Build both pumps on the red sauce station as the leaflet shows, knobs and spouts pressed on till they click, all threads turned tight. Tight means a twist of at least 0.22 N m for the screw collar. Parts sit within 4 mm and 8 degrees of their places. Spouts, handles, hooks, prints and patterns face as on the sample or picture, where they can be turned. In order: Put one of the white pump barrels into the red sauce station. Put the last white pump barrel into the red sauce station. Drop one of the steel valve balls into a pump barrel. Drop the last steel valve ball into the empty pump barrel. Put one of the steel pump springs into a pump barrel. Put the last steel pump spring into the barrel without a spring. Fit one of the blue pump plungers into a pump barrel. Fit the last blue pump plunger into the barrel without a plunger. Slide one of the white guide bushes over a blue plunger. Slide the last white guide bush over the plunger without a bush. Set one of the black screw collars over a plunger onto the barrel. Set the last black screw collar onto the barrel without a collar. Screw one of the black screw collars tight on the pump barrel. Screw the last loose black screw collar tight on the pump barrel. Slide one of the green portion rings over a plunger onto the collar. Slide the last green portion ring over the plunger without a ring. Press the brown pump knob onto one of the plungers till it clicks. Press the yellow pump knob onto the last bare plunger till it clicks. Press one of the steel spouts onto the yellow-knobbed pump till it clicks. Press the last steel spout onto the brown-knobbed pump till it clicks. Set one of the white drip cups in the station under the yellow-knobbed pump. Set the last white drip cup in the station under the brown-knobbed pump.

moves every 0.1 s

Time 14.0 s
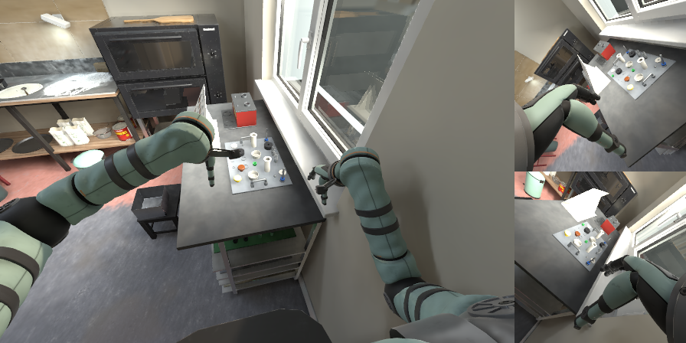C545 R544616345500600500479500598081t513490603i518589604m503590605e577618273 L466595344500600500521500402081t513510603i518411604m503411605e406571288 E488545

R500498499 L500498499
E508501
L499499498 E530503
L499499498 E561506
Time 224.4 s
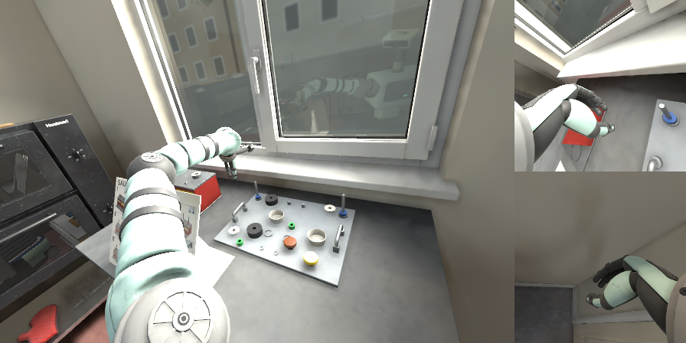C526 R650547269500600501594500535022t513522605i520556605m505557606e588528203 L459589427500600500545500410022t513478605i520443605m505443605e433537339 E559520

B517459483
B513470487
L492503503 B506485493
hold
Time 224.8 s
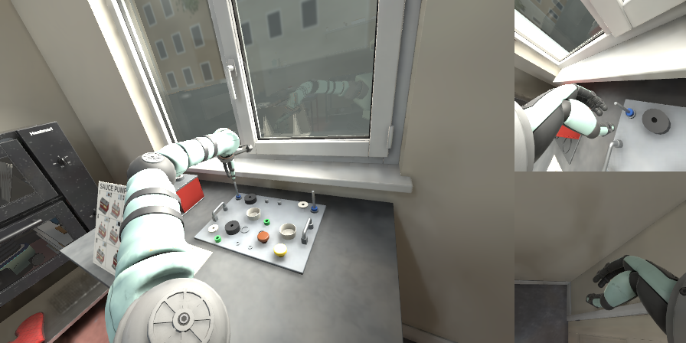C526 R648547271499600501594500535022t513522605i520556605m505557606e587527203 L457588428500600501545501411022t513478605i520443605m506443605e433537340 E559520

hold
hold
hold
hold
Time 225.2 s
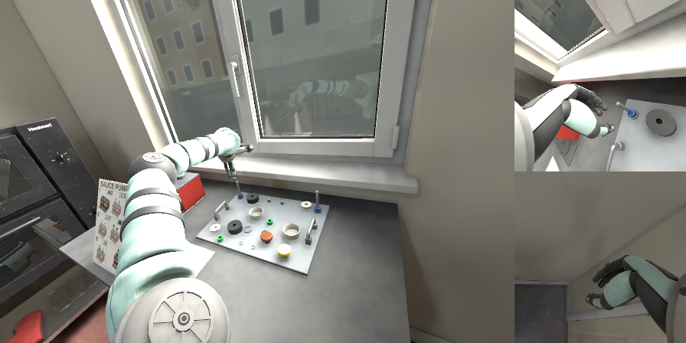C526 R649546270500600501594500535022t513522605i520556605m505557606e591527201 L458590428501600500545500411022t513478605i520443605m506443605e437537338 E559520

hold
hold
hold
hold
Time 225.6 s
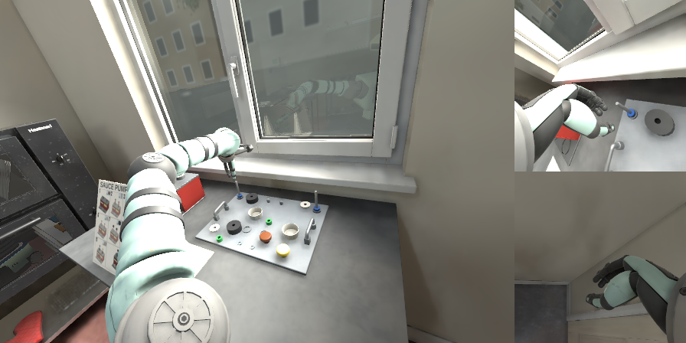C526 R649547270500600501594500535022t513522605i520556605m505557606e590527201 L458590428501600500545500411022t513478605i520443605m506443605e436537338 E559520

L500505509
L500512520
L500515524
L499514522
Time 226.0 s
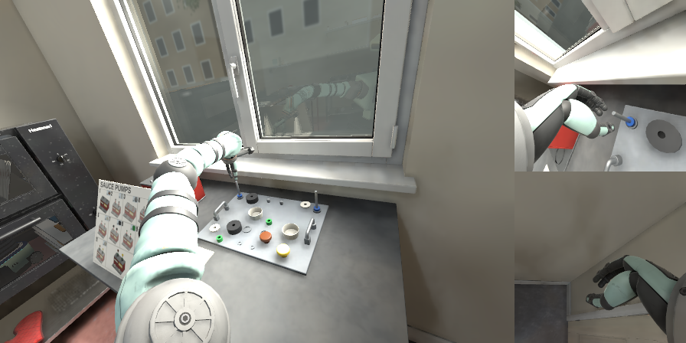C526 R649547270500600501594500535022t513522605i520556605m505557606e590527201 L458595437501600500545499410022t513478605i520443605m506443605e444544343 E559520

L498507512
L499501502
hold
L499497497
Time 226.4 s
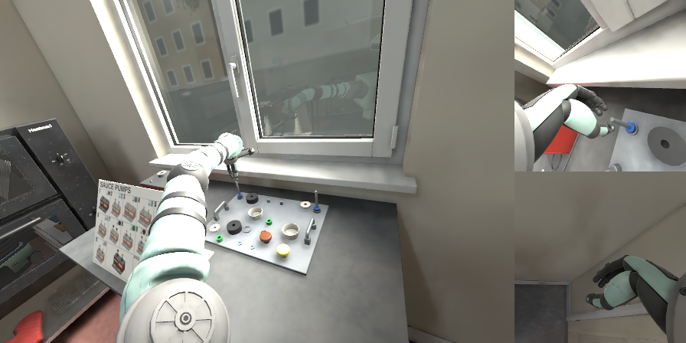C526 R649547270500600501594500535022t513522605i520556605m505557606e590527201 L458597439501600500545500411022t513478605i520443605m506443605e450547345 E559520

hold
hold
hold
L501499498
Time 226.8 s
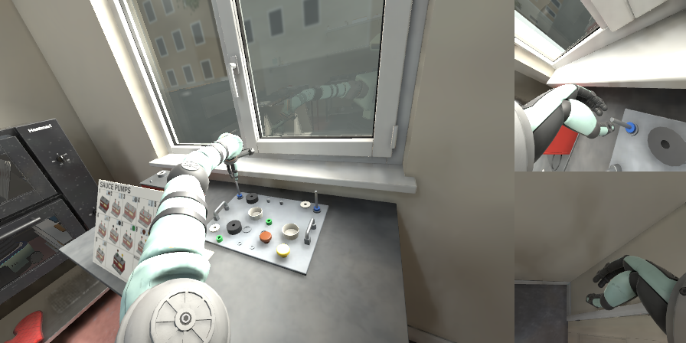C526 R649547270500600501594500535022t513522605i520556605m505557606e590527201 L458597439500600500545500411022t513478605i520443605m506443605e450548344 E559520

hold
hold
hold
hold
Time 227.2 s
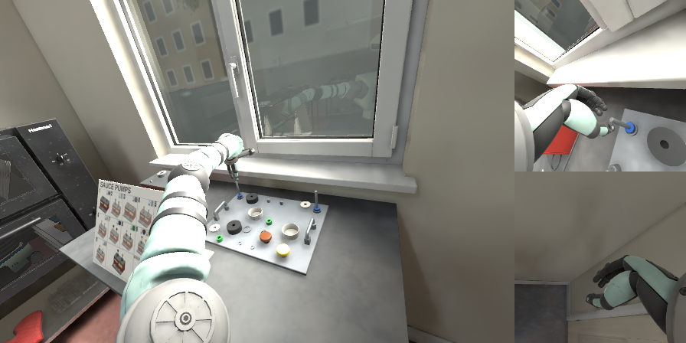C526 R649547270500600501594500535022t513522605i520556605m505557606e590527201 L458597439500600500545500411022t513478605i520443605m506443605e450548345 E559520

Le505497501
Le506495501
Le506494500
Le506494500
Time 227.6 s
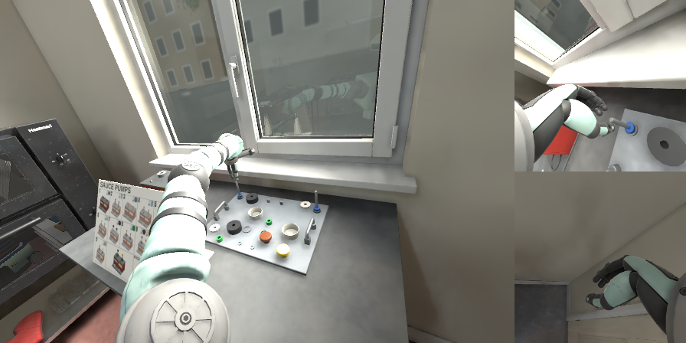C526 R649547270500600501594500535022t513522605i520556605m505557606e590527201 L458597439500600500545500411022t513478605i520443605m506443605e450548345 E559520

Le507494500
Le507493500
Re499501503 L499498497e515484500
hold
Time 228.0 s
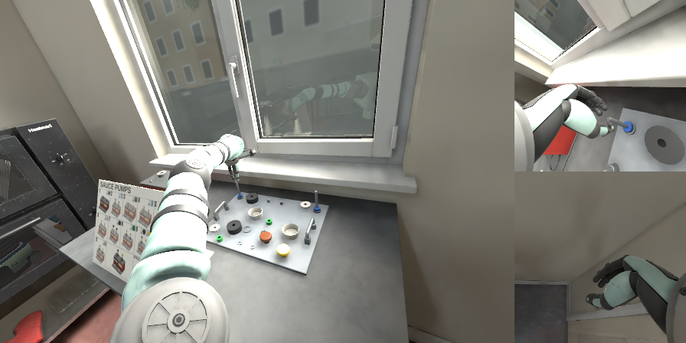C526 R649547270500600501594500535022t513522605i520556605m505557606e590527201 L459598439500600500544499410022t513478605i520443605m506443605e451546345 E559520

hold
hold
hold
L499501498500504500500
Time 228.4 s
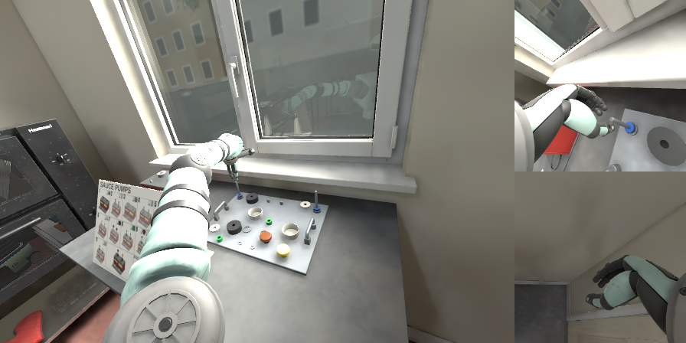C526 R649547270500600501594500535022t513522605i520556605m505557606e590527201 L458597439501600500544500410022t513478605i520443605m506443605e453543344 E559520

L499504498500509500500
L498505498500511500500
L499507497500510500500
L499513497500507500500
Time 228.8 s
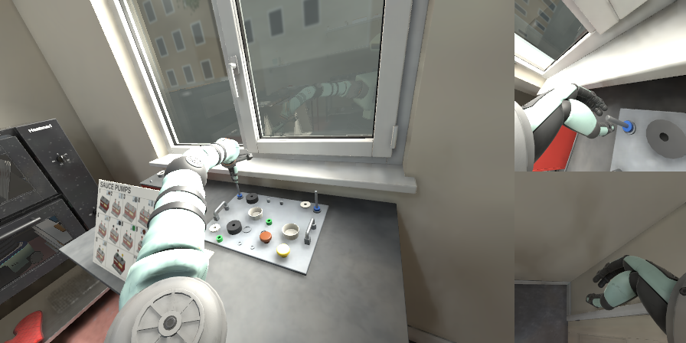C526 R649547270500600501594500535022t513522605i520556605m505557606e590527201 L458601439501600500530500405022t513478605i520443605m506443605e450544344 E559520

L499518498
L500519498
L500516498t500496500i500502500m500503500
L500508497t500494500i500504500m500505500
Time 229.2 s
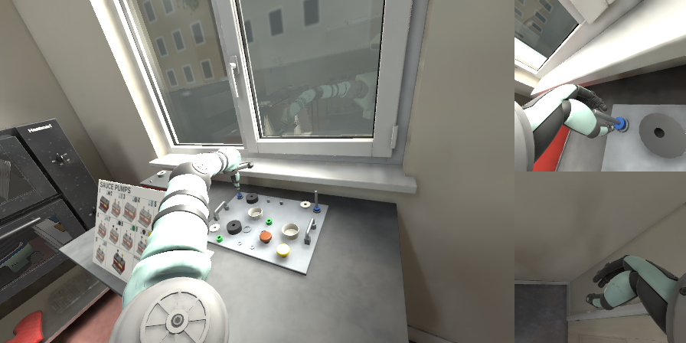C526 R649547270500600501594500535022t513522605i520556605m505557606e590527201 L457610439501600500529500404019t513476605i520444605m506444605e451548345 E559520

Li500504500m500505500
Lt500494500i500505500m500506500
L500497498501501500500t500495500i500505500m500506500
L500498498i500505500
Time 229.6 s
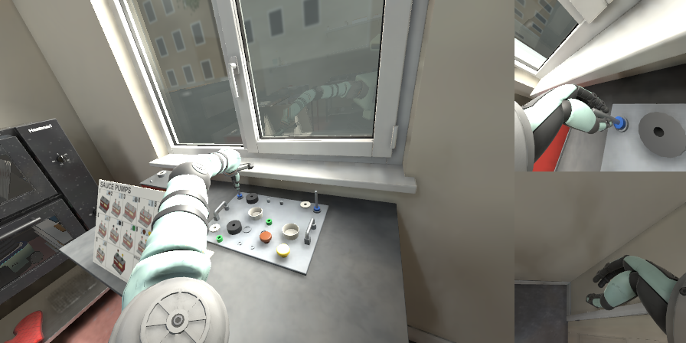C526 R649547270500600501594500535022t513522605i520556605m505557606e590527201 L458610439501600501528500404007t513470605i520450605m506451606e450548345 E559520

L500498498500500500500t500499499i500501500m500501499
Lt500494498i500502499m500503498
Lt501490497i499504499m500504498
Lt500494498i499503499m500503499
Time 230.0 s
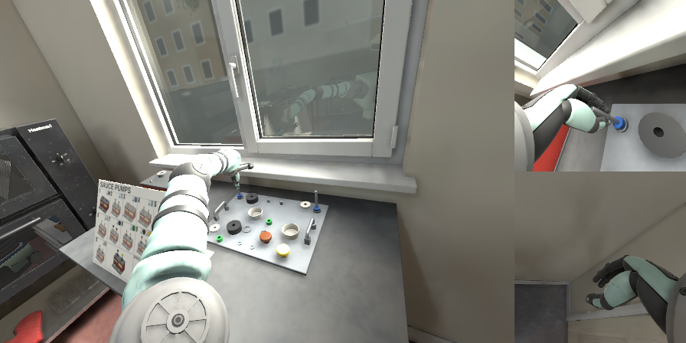C526 R649547270500600501594500535022t513522605i520556605m505557606e590527201 L458610439501600500528500404002t513467604i520451605m506454604e451548345 E559520

Lt500494498
Li499504498m499502499
hold
L500497497t501494498
